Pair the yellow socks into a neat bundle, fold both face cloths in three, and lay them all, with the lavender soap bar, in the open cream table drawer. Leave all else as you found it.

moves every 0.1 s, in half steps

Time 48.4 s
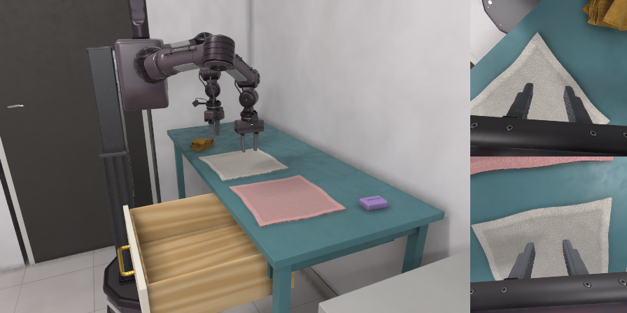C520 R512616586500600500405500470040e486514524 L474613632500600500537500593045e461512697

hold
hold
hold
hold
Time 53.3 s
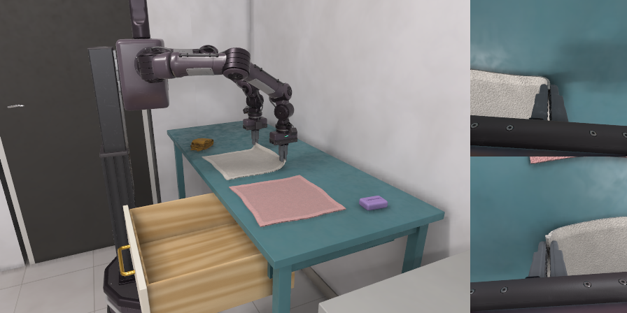C520 R549632597500600500408500460004e498523551 L522632656500600500592500540003e464525692

R441448476 L441450479
R433468473 L431470471e491476525
R427492470 L427490470e492486518
R427510470 L429508471
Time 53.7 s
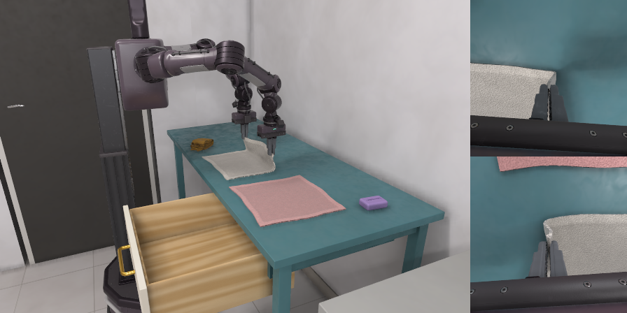C520 R535622591500600500408500461004e494519537 L509623651501600500592499540003e462519699

R436530473 L437530474
R447546479 L447548479
R462550486 L462550486
R479542492500500500536 L478542494500500500537
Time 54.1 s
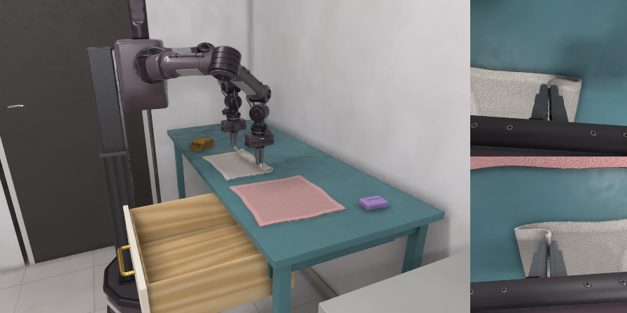C520 R522632585500600500408500461004e491523530 L495632645500600500592500540003e462525699

R490522498 L490524498
hold
R496498501 L496498501
L496498501
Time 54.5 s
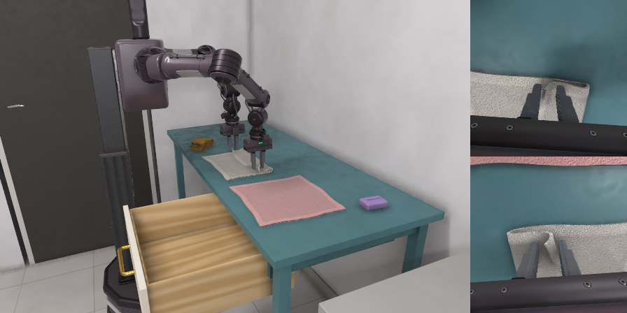C520 R521635585500600500408500461035e491524530 L494635644500600500592500540029e462527699

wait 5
L499498501
hold
hold
hold
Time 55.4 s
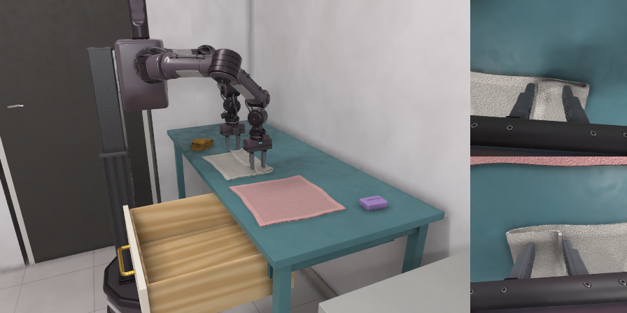C520 R521635585500600500408500461040e491524530 L494635645500600500592500540040e462527699

R492470497 L490472498
R480444494 L479444495e496464510
R461436485 L459436486
R438442476 L438442476
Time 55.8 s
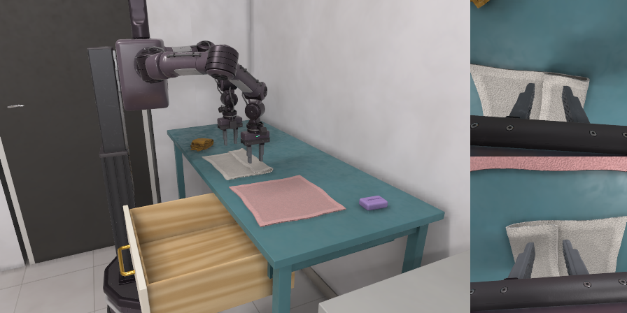C520 R518627584500600500408500460040e487520524 L492627644500600500592500540040e461521701

R420460466 L422462467
R412480463 L413482464
R426492469 L427492470
R448496480 L447494479e504498490
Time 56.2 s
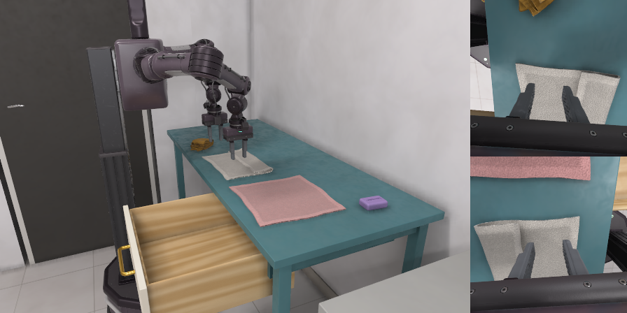C520 R499620575500600501408500461040e477521512 L473620635500600501592499540040e461520701

R472498491 L472498491
L492500500
L497500503
hold
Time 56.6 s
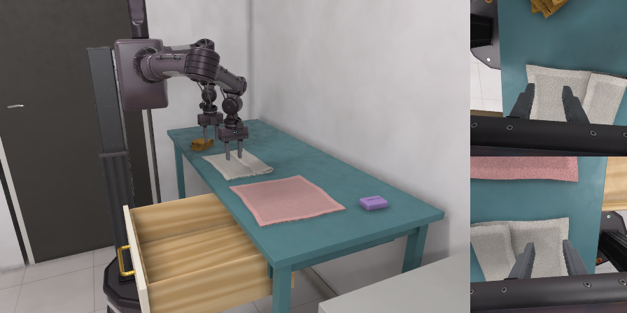C520 R496620574500600500408500461040e475521510 L470620634500600500592500540040e461520700

R494502500 L494502500
R483522494 L482524492499502499500
R472548488500502500500 L471548487499504499500
R466564485499504499500 L466564485500504500500
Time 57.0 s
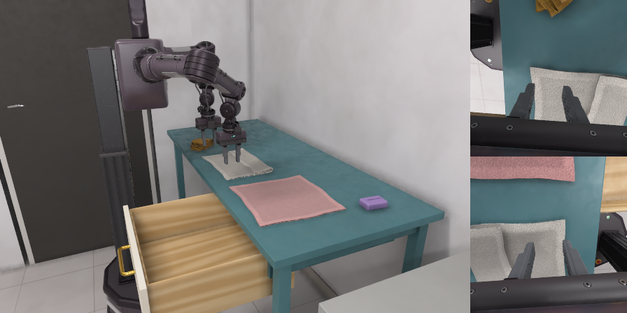C520 R493625573500600500408500461040e474523509 L466625633500600500592500538040e462524698

R468566487499504499500e497532497 L468566487500504500500
R478556491e497534497 L476558492
R489542497500502500500e501526499 L489544497
R496522501 L494524500
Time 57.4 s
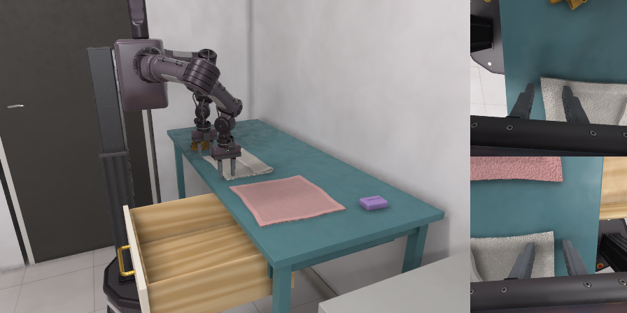C520 R489637570500600500407500463040e474530509 L462637630500600500593500537040e463532694

hold
R497502500500500500460 L497502503500500500461
R497502500
hold
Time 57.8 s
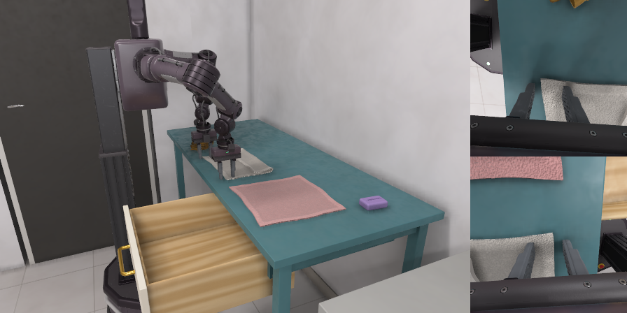C520 R489639570500600500407500463040e474530509 L462639630501600500593499537040e463533694

hold
hold
hold
hold
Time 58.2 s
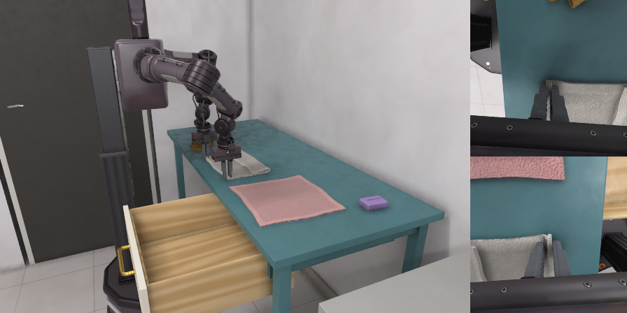C520 R489639571501600500407501463005e474530509 L462639630501600500593499537004e463533694

hold
hold
hold
R503474503 L504474504
R513446505 L513446507e498462516
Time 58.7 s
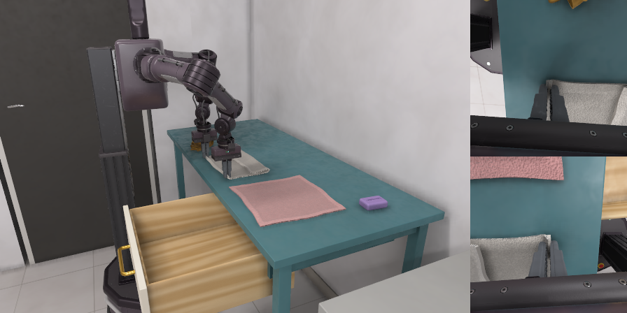C520 R489637571500600500407500463004e474530509 L463637630500600500593500537004e463532695

R529434513500500500500e501486499 L529434513e495450518
R542436521e515480513 L545438521e491456522
R556454524e532478528 L560454528e491466522
R570472530 L571472531e492474518
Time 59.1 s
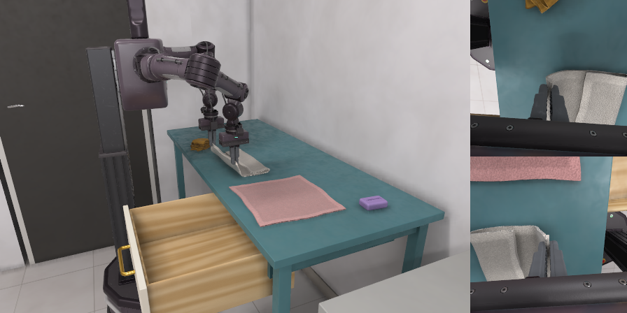C520 R499624574500600500407500463004e476525511 L473624634500600500593500537004e461522700

R574488531 L574490531e497484506
R573502530 L576504530
R567524527 L569522529
R559538524 L560538525
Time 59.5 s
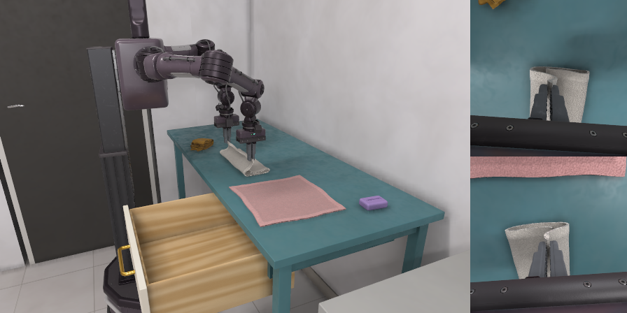C520 R515625581499600500407499463004e485525522 L490625641500600500593500537004e461521700

R542542518 L543544519
R525538512500500497536 L525540512499500499536
R508522506 L508524506
R499506501
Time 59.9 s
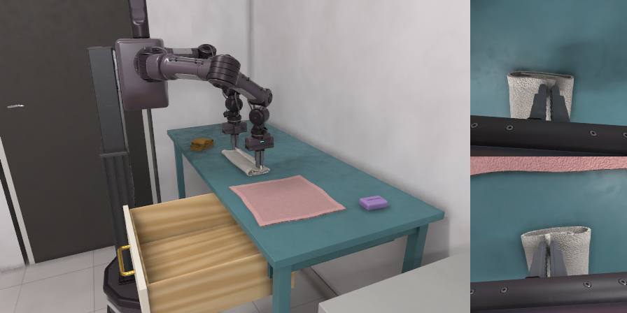C520 R522633584500600500407500463004e489528528 L497633644500600500593500537005e462526698

hold
hold
hold
hold
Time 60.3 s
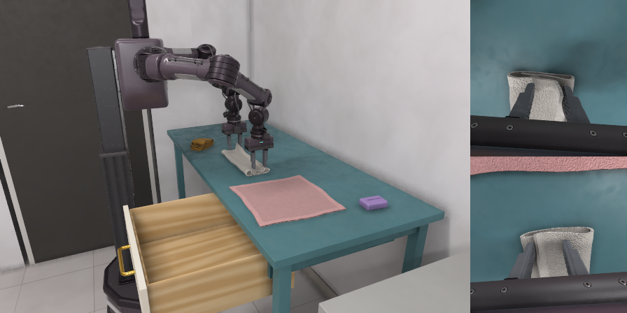C520 R522633584500600500407500463040e489528528 L497633644500600500593500537040e462526698

hold
hold
hold
R501476501 L500478503
R504454504 L504456504
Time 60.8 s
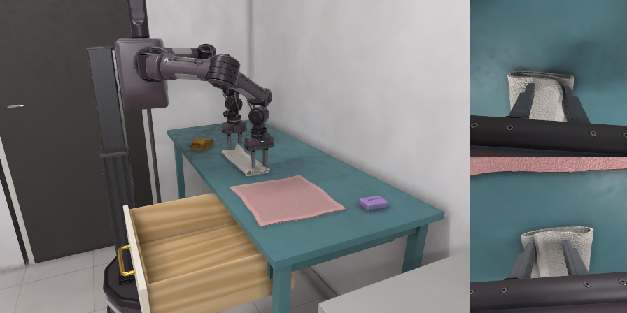C520 R523632584500600500407500463040e489528527 L497632644500600500593500537040e462525699

R506440506 L507440504
R507438504 L506438506e496462504
R507446504e501476504 L506446506e497464497
R503460503 L504460504e497478500
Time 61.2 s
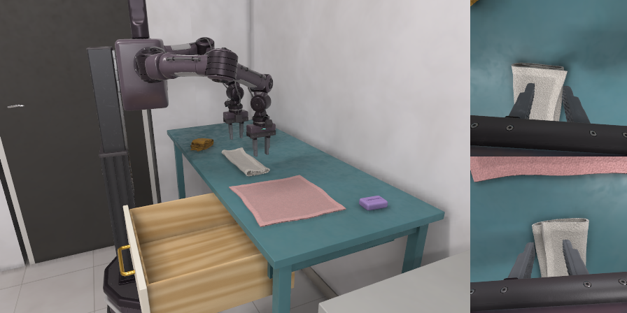C520 R525619585501600500407501463040e488523526 L499619645500600500593500537040e461517700

R500478503 L501480501
L499494501
hold
hold
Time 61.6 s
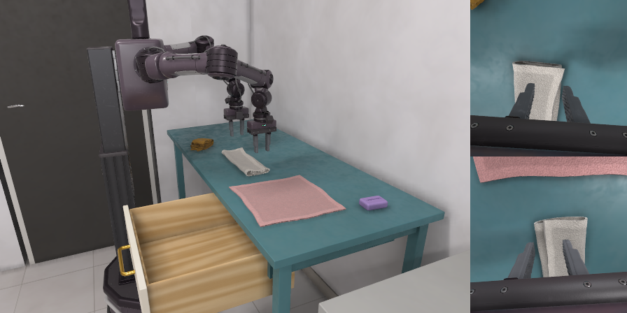C520 R525616585500600500407500463040e488521526 L500616645500600500593500537040e460516701

B501500499
R497498500 B504496493
B512490482
B520484469
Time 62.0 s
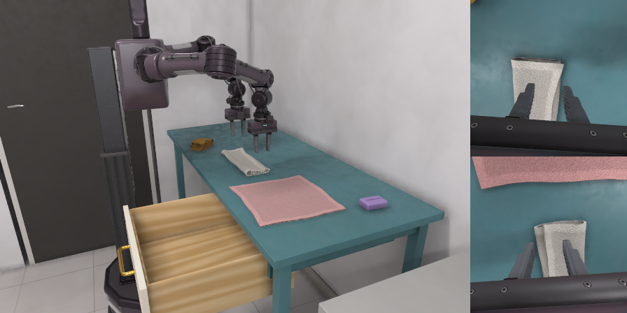C520 R526616581501600499406501466040e489521523 L502616642501600499594500535040e465516698

R504504496501500501500 B527477457
R504504496 B533471448
B538468441
B540466436
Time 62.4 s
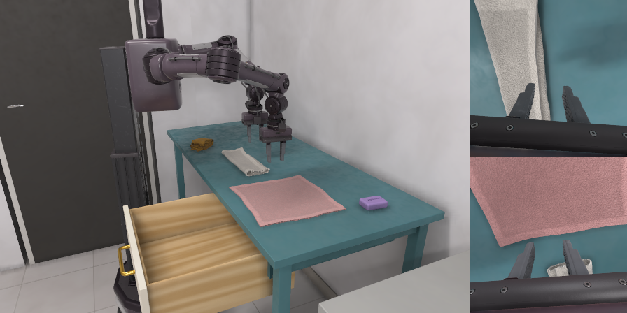C520 R537617552500600500402500481040e490522501 L523617616500600499598500520040e494516677

B541464434
B540464435
B538466439
B534470445
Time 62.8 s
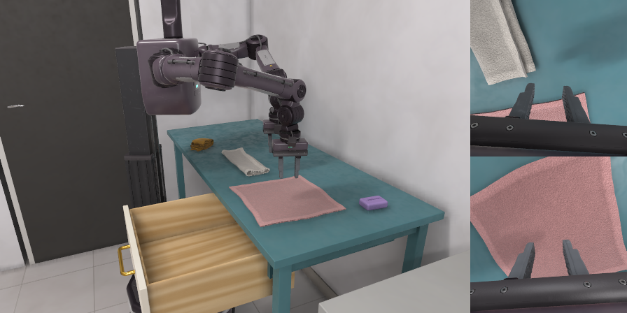C520 R543617513500600500400500501040e487521472 L542617579500600500600500499040e526516645

B530475453
B523480463
B516487474
B508494487
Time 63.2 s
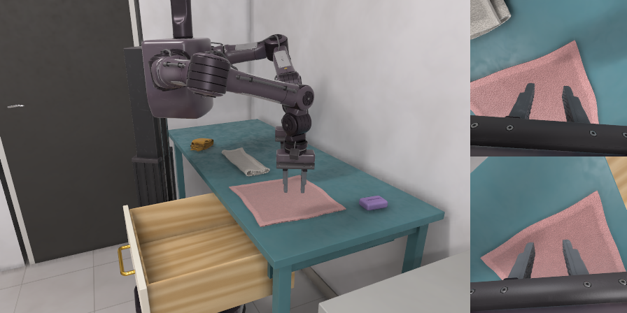C520 R543617490500600500401500513040e482521456 L550617555500600500599500487040e542516623

hold
hold
hold
hold
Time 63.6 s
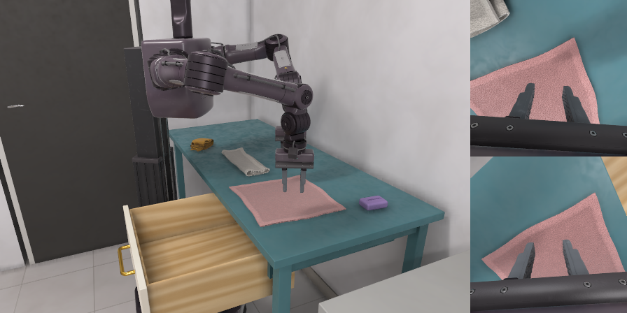C520 R542616490500600500401501513040e482521456 L549616555500600499599500487040e542516622

hold
hold
hold
hold
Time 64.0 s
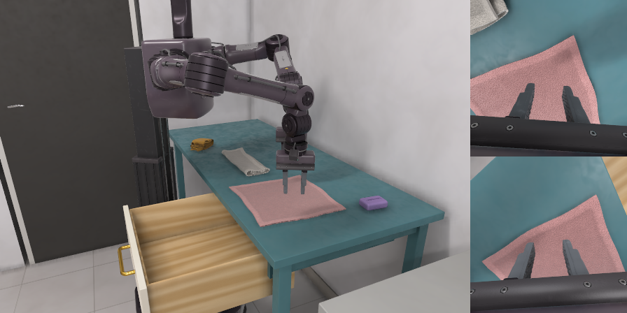C520 R543617489500600500401500513040e482521456 L550617554500600500599500487040e543516622

hold
R501498504 L501500504500498500500
R522500509500492500500 L515504516500484500500
R548504518500484500500 L532508533500468500500
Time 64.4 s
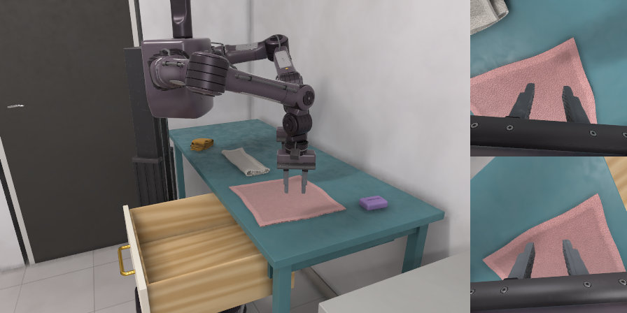C520 R545617490500600500401500511040e484521457 L551617555500600500600500492040e543516623

R574506529500478500500 L547512549500456500500
R595506536500472500500 L554514556500450500500
R605506538499468499500 L544510546500458500500
R605506538499468499500 L529506530500470500500
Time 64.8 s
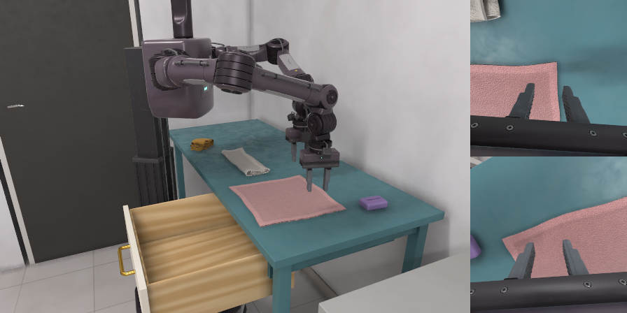C520 R565619497500600500400500490040e501523470 L562620566500600500597500526040e544520631

R598506533499470499500 L512502516500484500500
R586506529499474499500
R565504521500480500500
R545500515499486499500 L497498500
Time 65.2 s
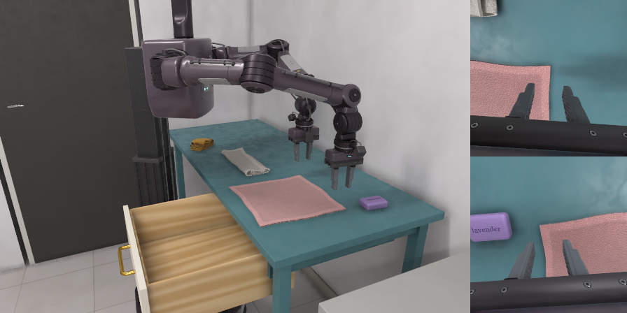C520 R585620503499600500404499470040e515526492 L564620568499600500595501533040e544521633

R520498509
R503496503
R496498498501500499500
hold
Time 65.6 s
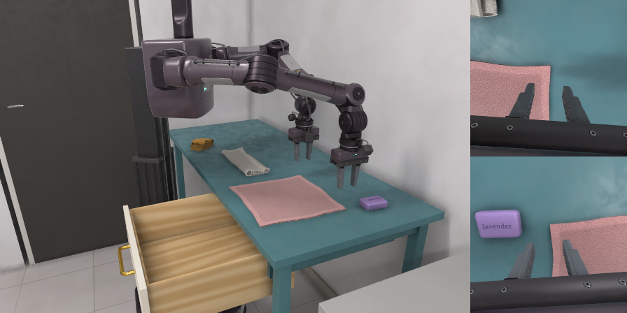C520 R588620504500600500405500468040e517527497 L564620568500600500595500532040e544521632

hold
R496498501
hold
R491512503 L497512500
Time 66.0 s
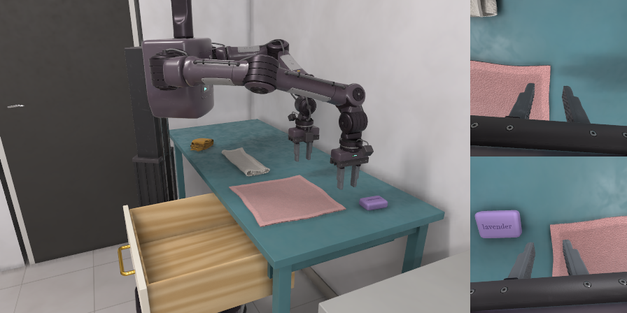C520 R588621504500600500405500468040e517527497 L564621568500600500595500532040e544521632

R487536504 L497538500
R486556505 L497558500e503530483
R484564507e504536518 L497564500e502532482
R486560505 L497558500e499536482
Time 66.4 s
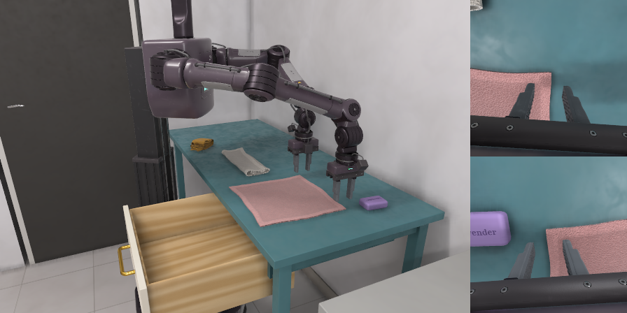C520 R586632505500600500405500468040e517533497 L564632567499600500595501532040e544526630

R490546504 L496546501e499532484
R493530501 L497530503e497520491
L499510501
hold
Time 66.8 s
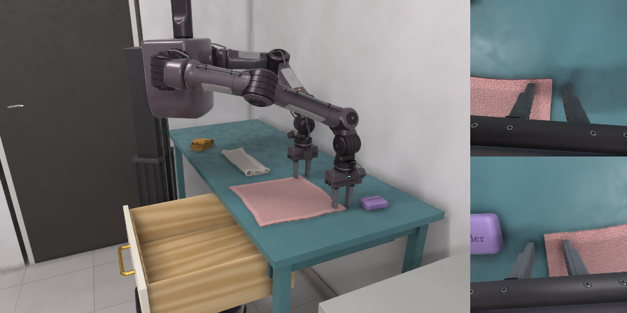C520 R585639505500600500405500468040e517537499 L564639567500600500595500532040e544530628

R494502500500500500460 L499502501500500500460
hold
hold
hold
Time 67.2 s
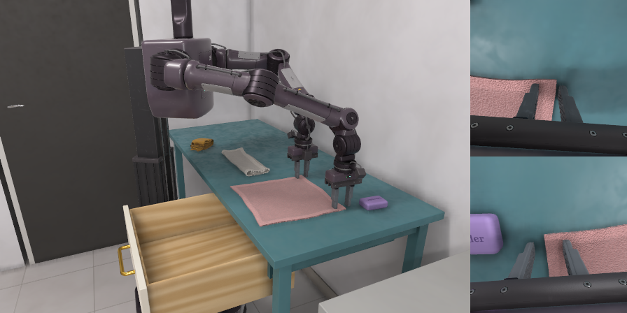C520 R585639505500600500405500468038e517537500 L564639567499600500595501532021e544531628

hold
hold
hold
hold
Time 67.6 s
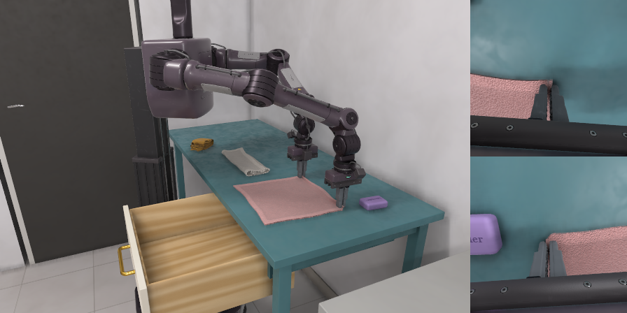C520 R585639505500600500405500468003e517537500 L564639567499600500595501532004e544531628

hold
hold
R492476500 L493476501
R483450497 L484450498
R469434491 L470436492
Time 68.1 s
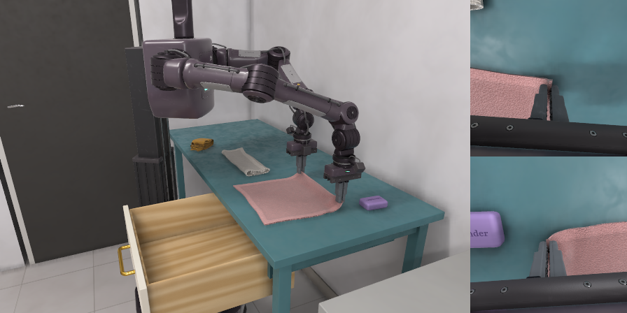C520 R583632505500600500405500468003e516533494 L562632567500600500595500532004e544528630

R454434486 L455436488501500499500
R438448482 L441450482e500472494
R428468477 L430470479500500500500
R424490476 L424490476
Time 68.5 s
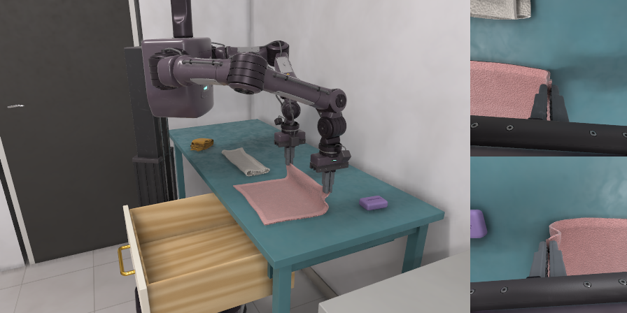C520 R570623500500600500405500468003e507524477 L548623562501600500595500532004e544522630

R426510477 L427510476
R434532480 L435532479
R445548483e478514474 L445546483
R463548491 L462548492
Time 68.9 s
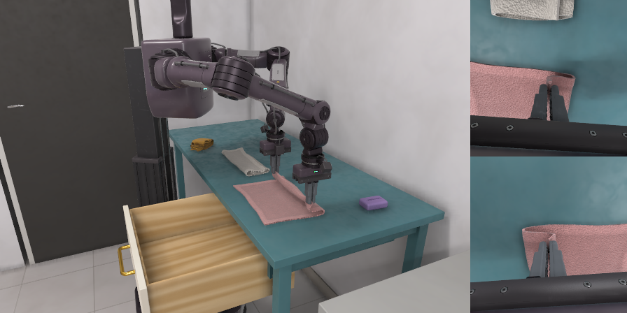C520 R556631495500600500405500468003e498526467 L535630557500600500595500532004e544528624

R479540495500500500537 L477542497500500500536
R489522500 L492524500
R496504501 Le499500493
L497498503
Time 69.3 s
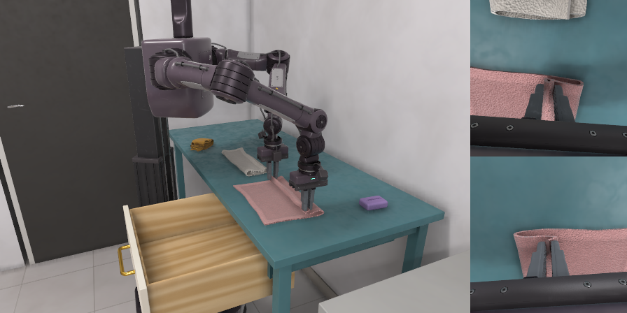C520 R555635495500600500405500468014e497528466 L533635557500600501595500532022e543531621

hold
hold
hold
hold
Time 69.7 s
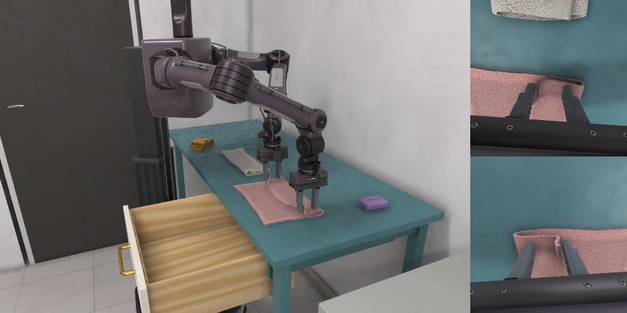C520 R555635495500600500405500468040e497528466 L533635557500600500595500532040e543531621

hold
hold
R492472500 L492472500
R480444497 L482444495
R459434489 L459436489
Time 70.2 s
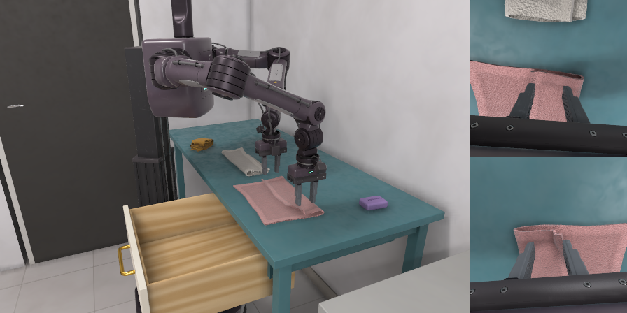C520 R553629494500600500405500468040e494525464 L532629556500600500595500532040e543528622

R438442482 L438444482
R420462474 L420462474
R409480471499500501500 L410480472
R423490477 L423492477e486470444
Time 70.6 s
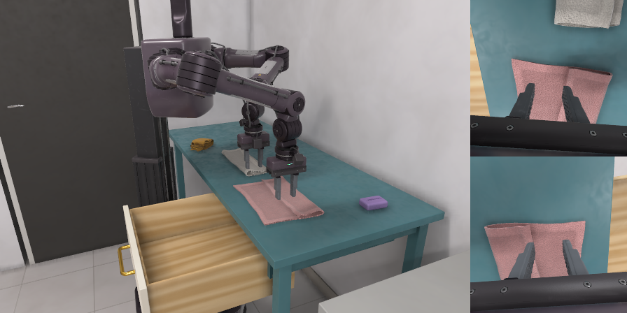C520 R534620488500600500405500468040e478521454 L513620550500600500595500532040e542526614

R447494485 L447496485
R473498495 L473496495
R491498503
L500500503
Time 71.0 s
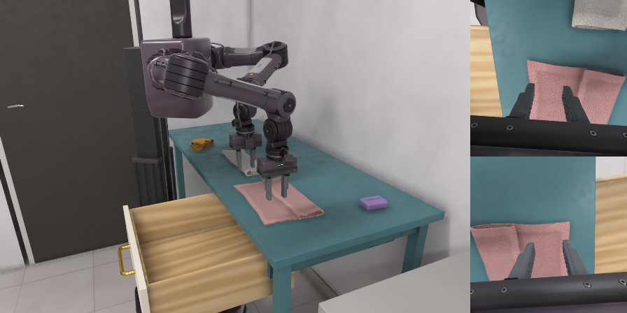C520 R529619486500600500405500468040e472522451 L508619549500600500595500532040e540522608

R500498503500500500500
R494504500 L494504500
R480524497500502500500 L482524498
R468548495500504500500 L470548498499502499500
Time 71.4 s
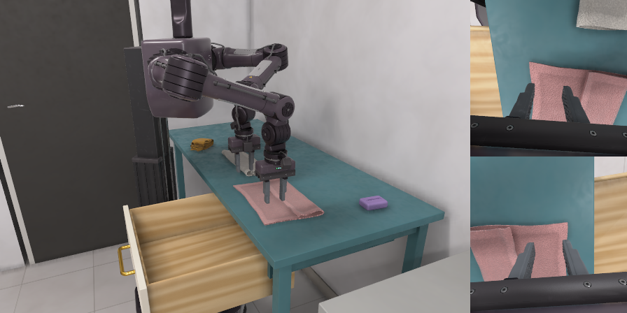C520 R527624486500600500405500469040e471523451 L505624548500600500595500532040e540524606

R462562495e492518497 L465562498499504499500
R463566496499504499500e496516496 L466566499500504500500
R476556498 L479558501
R490542501 L490544501
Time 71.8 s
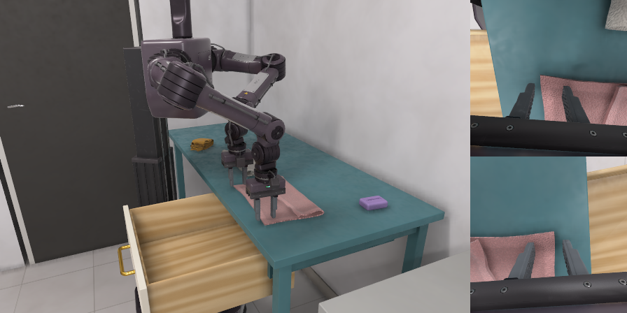C520 R521636485500600499404500471040e469527450 L500636547500600501595500530040e537533601

R496522504 L497522503
L499504501
R497502503500500500460 L499502501499500501460
hold
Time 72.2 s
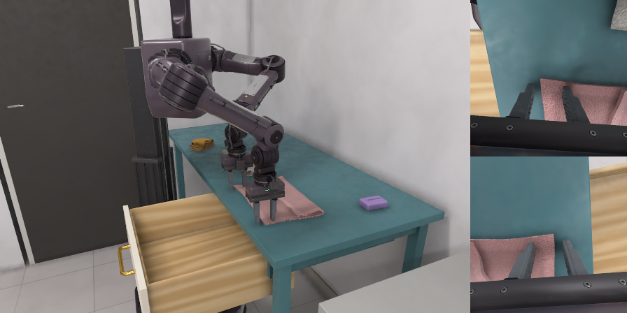C520 R520639485501600499404500471040e470528450 L500639547500600500595500530040e537535600

hold
hold
hold
hold
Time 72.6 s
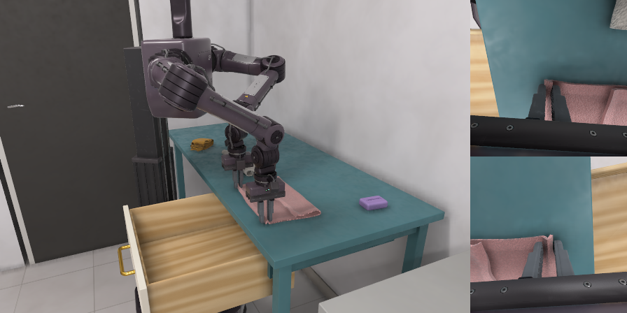C520 R521639485501600500404501471009e469528450 L500639547500600500595500530005e537535601

hold
hold
hold
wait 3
R503476503 L503476506
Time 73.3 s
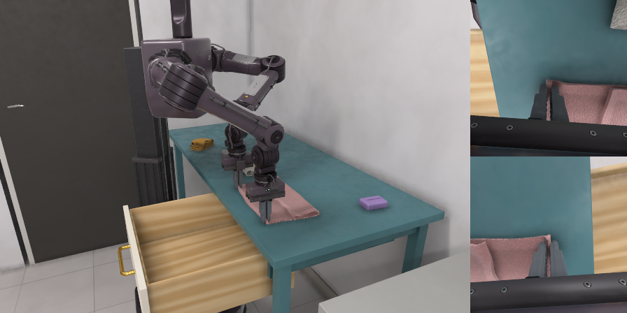C520 R520638485500600500404500471004e469528450 L500638547500600500595500530004e537535601

R513448505 L513450507e511464517
R527434511 L528436512e515450527
R541436517 L541436517
R556450521 L555452523
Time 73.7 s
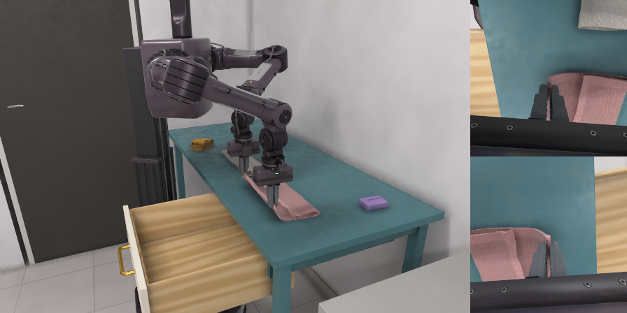C520 R528625487500600500404500471004e471524451 L507625549500600500595500530004e540526607

R570468524 L567470524
R574488526 L574490526
R573504524 L576504524
R567524521e566506540 L567524521
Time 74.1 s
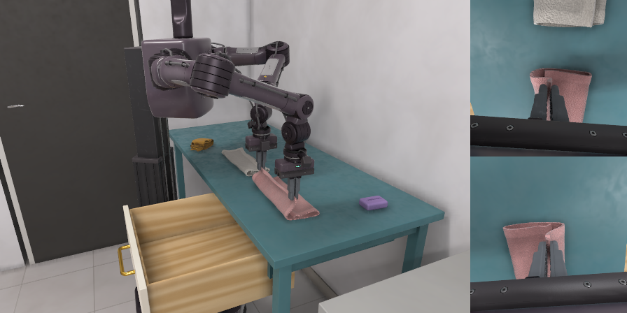C520 R545624492500600500404500471004e485523458 L524624555500600500595501530004e543522618

R558538520 L556540521
R541544514 L539544515
R522540509501500499536 L522538509499500499536
R507522504 L508522506
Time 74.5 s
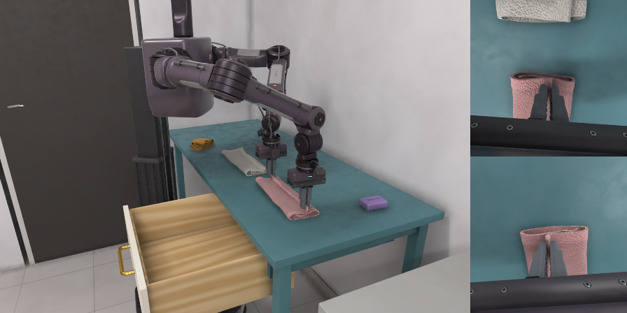C520 R553633495500600500404500471004e495527465 L532633557500600500596500529004e543526620

L500506503
hold
hold
hold
